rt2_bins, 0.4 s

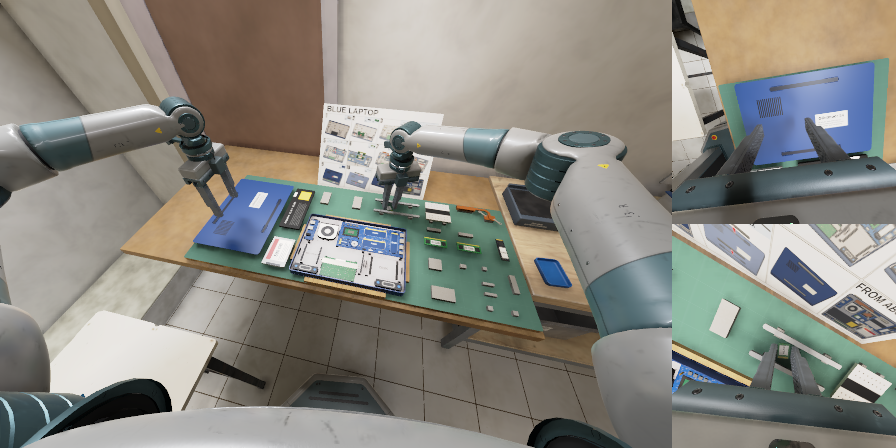R 725 -143 30, 0 0 -100, 23 -97 0, 26. L 606 382 119, 0 0 -100, 99 -15 0, 76. Base. Camera 134 7 599, 65 5 -76, 8 -100 0

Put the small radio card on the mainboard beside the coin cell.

0 128 128 126 128 128 128 204 128 128 128 128 128 128 103 128 128 128
